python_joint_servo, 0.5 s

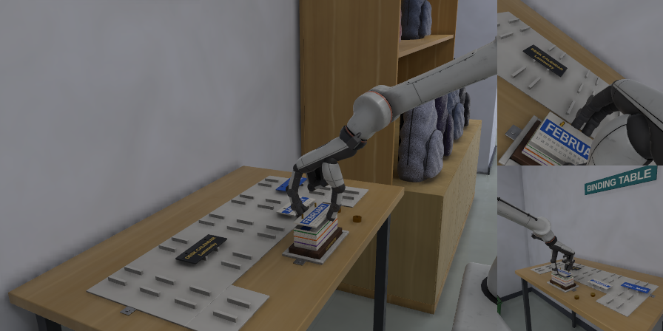R joints 0 -16 132 -5 31 -8, 521 26 87, 0 3 -100, 100 -2 0, 54, tips 21 28 177, 34 103 178, 9 103 178, -15 61 79, -31 59 72. Torso joints 376. Base. Camera 137 1026 542, 47 -83 -30, -88 -48 -5
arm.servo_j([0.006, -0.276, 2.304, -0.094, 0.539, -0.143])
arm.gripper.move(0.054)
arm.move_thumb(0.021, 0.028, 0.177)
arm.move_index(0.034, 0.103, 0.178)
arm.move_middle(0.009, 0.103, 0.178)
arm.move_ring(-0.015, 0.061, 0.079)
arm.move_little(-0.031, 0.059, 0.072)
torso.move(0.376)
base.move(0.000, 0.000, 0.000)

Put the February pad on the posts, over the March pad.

arm.servo_j([0.006, -0.264, 2.323, -0.082, 0.502, -0.135])
arm.gripper.move(0.039)
arm.move_thumb(0.022, 0.036, 0.175)
arm.move_index(0.033, 0.099, 0.178)
arm.move_middle(0.009, 0.100, 0.177)
arm.move_little(-0.030, 0.059, 0.072)
